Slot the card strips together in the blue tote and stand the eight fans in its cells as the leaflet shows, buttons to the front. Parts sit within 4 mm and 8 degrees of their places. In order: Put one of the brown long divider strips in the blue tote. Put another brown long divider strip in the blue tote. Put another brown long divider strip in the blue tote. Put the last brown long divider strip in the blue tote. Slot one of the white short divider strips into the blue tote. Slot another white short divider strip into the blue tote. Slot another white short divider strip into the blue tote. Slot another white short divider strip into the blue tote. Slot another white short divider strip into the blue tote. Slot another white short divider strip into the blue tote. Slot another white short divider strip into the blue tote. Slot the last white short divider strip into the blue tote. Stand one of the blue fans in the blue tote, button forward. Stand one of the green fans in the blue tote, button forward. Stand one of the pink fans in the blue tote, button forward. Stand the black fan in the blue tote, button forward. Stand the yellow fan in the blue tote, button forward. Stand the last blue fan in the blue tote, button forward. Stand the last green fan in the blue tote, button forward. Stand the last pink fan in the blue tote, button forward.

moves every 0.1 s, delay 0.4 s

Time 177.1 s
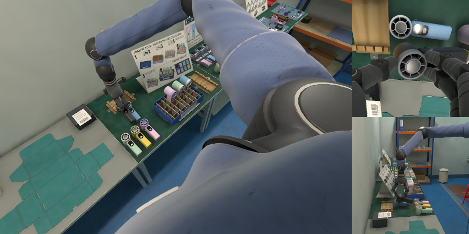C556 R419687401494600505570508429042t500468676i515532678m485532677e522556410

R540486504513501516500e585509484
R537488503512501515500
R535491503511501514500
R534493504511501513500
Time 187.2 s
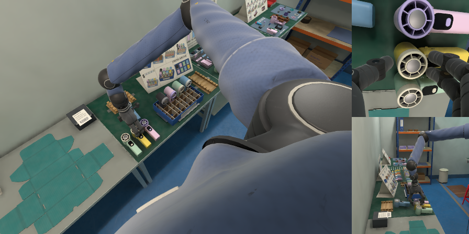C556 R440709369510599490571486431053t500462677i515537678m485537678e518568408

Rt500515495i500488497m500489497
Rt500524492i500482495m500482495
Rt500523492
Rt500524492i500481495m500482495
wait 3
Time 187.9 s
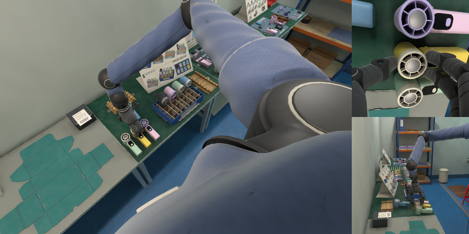C556 R440709369510599490571486431042t500468676i515533678m485532678e518568408

hold
R501500498
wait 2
R502487498
R505473497
R508456498503501503500e520474506
R513447499505501506500e533469507
R520441503508501509500e548465507
R527441508509501510500e560467505
R533447513510501511500e571473502
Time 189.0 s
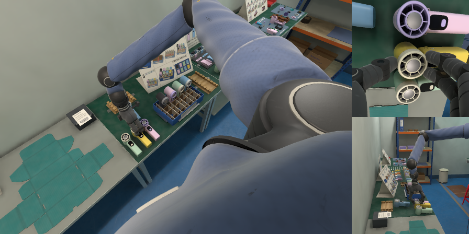C556 R441704369509599490571486431042t500468676i515533678m485532678e520565409

R537454518510501512500e580478496
R537465520509501511500e577480492
R536475520509501510500e575488487
R534480521509501510500e578499483
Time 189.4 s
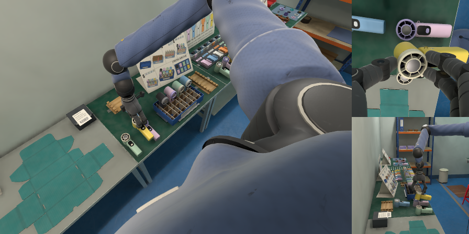C556 R448682371497600501570503429042t500468676i515533678m485532678e539551412

R534485520508501510500
R533487521508501509500
R533492519508500509500
R531493520508500510500
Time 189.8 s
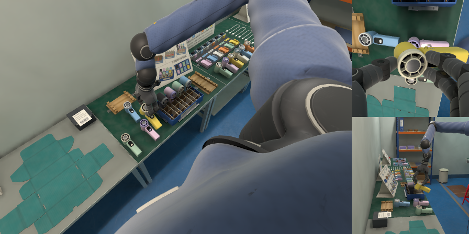C556 R462667380481597515567525430042t500468676i515533678m485532678e569542409

R532496520508501510500
R532498521508501510500
R533499521509501510500
R536501524510501511500
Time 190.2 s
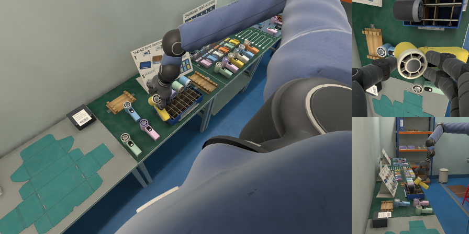C556 R476662390468591527562541433042t500468676i515533678m485532678e601546398

R539503526510501512500
R542505529510500513500e553500443
R545507533511500514500e542499450
R547510536512501515500e531500460
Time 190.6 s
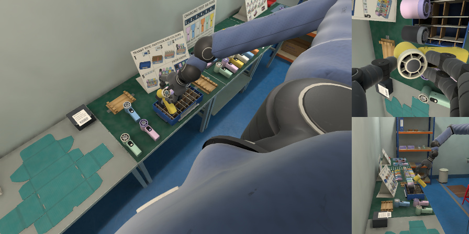C556 R488661399456582537554557438042t500468676i515533678m485532678e629551380

R550514537513501515500e520499473
R551517537513501514500
R549519536511501512500
R543519533509501511500
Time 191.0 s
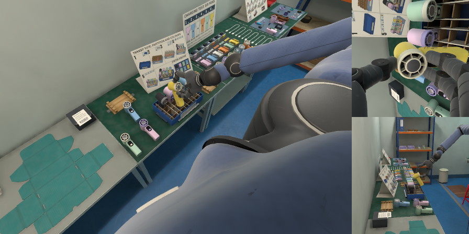C556 R504663413444568548543573447042t500468676i515533678m485532678e649551360

R532518525508500508500
R522515516506500505500
R510508507
R503501501501501501500
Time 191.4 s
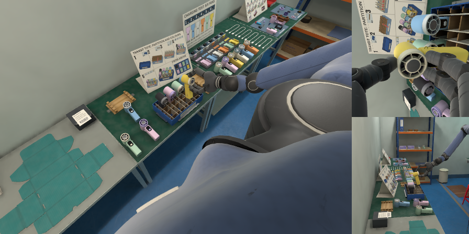C556 R524669429434548559526587459042t500468676i515533678m485532678e654551353

hold
hold
hold
hold
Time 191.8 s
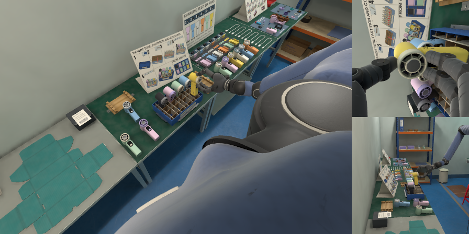C556 R535676437431537562519592466042t500468676i515533678m485532678e650552358

R499499500
hold
hold
hold
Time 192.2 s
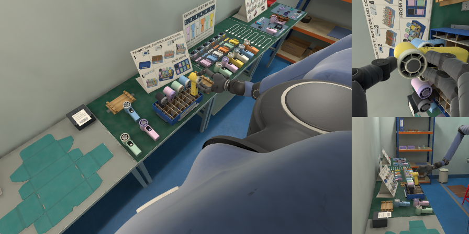C556 R534676437431537562519592466042t500468676i515533678m485532678e649553359

R499502498500501500500
R498506499
R498506501
R499504502
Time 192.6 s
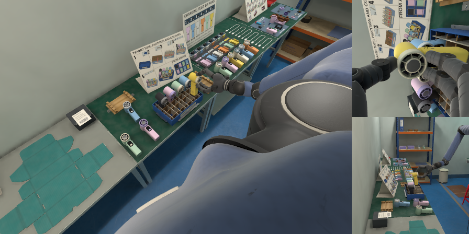C556 R534676437431537562519592466042t500468676i515533678m485532678e649553359

R500502501501500500500
R500502499503500500500
R500504494506500500500
R499507489508500500500e481513519
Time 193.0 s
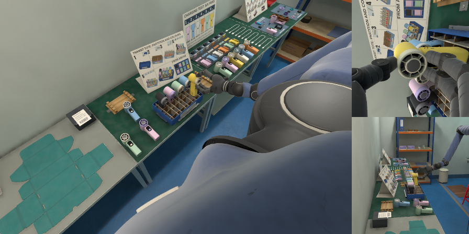C556 R534679438432538563518592465042t500468676i515533678m485532678e647554362

R499514485510500500500e476521522
R500519485511501501500e471530525
R500523487509501501500e471533523
R500527490e474533519
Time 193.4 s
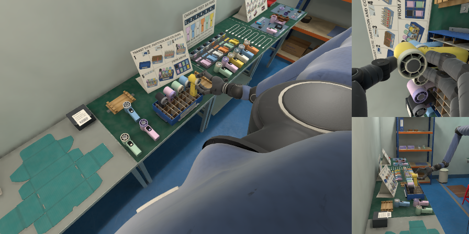C556 R534681437431534564519594470042t500468676i515533678m485532678e644555365

R499522495e483526511
R499513498e491516505
R500505498e495510502
hold
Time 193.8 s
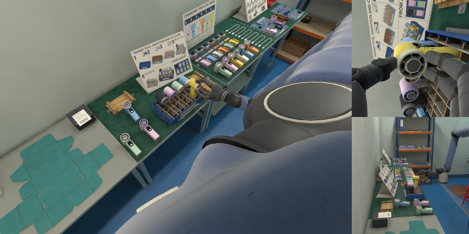C556 R534688433432527568519596480042t500468676i515533678m485532678e636563373

hold
R500500499
R500498499500500500500
hold
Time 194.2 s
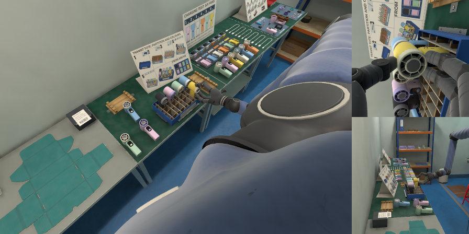C556 R534694433432526568518597482042t500468676i515533678m485532678e631570375

hold
hold
hold
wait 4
Rt500513497i500489498m500490498
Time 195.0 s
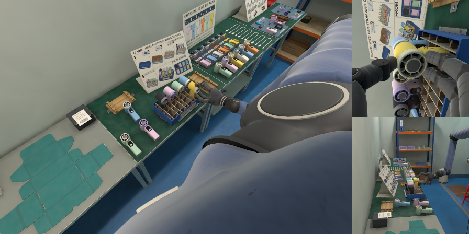C556 R534694433432526568518597482042t500468676i515533678m485532678e631570375

Rt500501500i500499500m500499500
Rt500499500i500501500m500501500
Rt500498500i500503500m500503500
Rt500497500i500503500m500503500
Rt500494500i500505500m500505500
Rt500494500
Rt500496500i500502500m500502500
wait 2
R502498497
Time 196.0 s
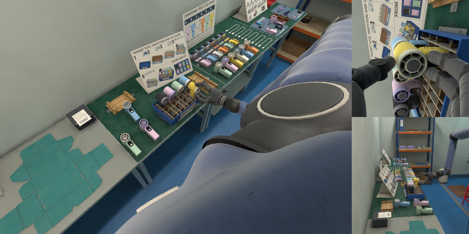C556 R534694433432526568518597482052t500462677i515538678m485537678e631570375

R505498493
R508494487499500499500e511495491
R509487482497500497500
R500479478494500494500
R478473476491500492500
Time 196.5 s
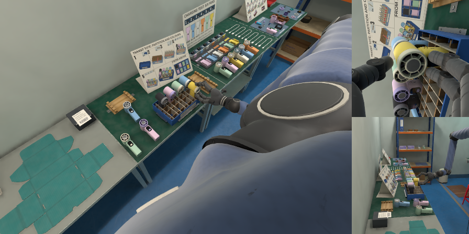C556 R534693432432526568518597482056t500460677i515539678m485538678e632570375

R459472476488500489500
R447476482486500488500
R445481487486500487500
R449486492486500488500
